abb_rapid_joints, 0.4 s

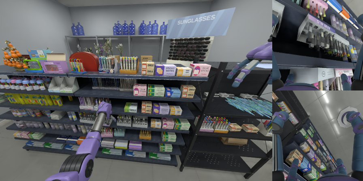R joints 1 131 71 -98 130 29, 432 -662 1404, 0 0 -100, 0 100 0, 195, tips 0 -110 179, 109 0 179, 0 109 179, -109 0 179. L joints 51 -11 45 -6 -74 8, 896 195 916, 59 23 -78, -77 46 -44, 195, tips 0 129 166, 129 0 166, 1 -129 166, -129 0 166. Camera 111 -15 1562, 89 -15 -43, -16 -99 0
T_ROB_R: MoveAbsJ [1.0,130.7,71.2,-97.9,129.5,28.7], vmax, fine, tool0;
T_ROB_R: g_MoveTo 195.4;
T_ROB_R: Set_thumb [0.0,-109.6,178.9];
T_ROB_R: Set_index [109.4,0.0,179.0];
T_ROB_R: Set_middle [0.0,109.4,179.0];
T_ROB_R: Set_ring [-109.4,0.0,179.0];
T_ROB_L: MoveAbsJ [50.8,-10.6,45.2,-6.3,-73.8,8.2], vmax, fine, tool0;
T_ROB_L: g_MoveTo 195.4;
T_ROB_L: Set_thumb [0.0,129.0,165.9];
T_ROB_L: Set_index [129.0,0.0,166.1];
T_ROB_L: Set_middle [1.0,-129.0,165.9];
T_ROB_L: Set_ring [-128.8,0.3,166.3];

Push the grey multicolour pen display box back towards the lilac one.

T_ROB_L: MoveAbsJ [55.4,-9.7,37.4,-7.0,-70.4,9.3], vmax, fine, tool0;
T_ROB_L: Set_thumb [0.0,129.6,166.4];
T_ROB_L: Set_index [128.6,0.0,166.8];
T_ROB_L: Set_middle [-1.0,-128.9,166.0];
T_ROB_L: Set_ring [-128.7,-0.3,166.4];
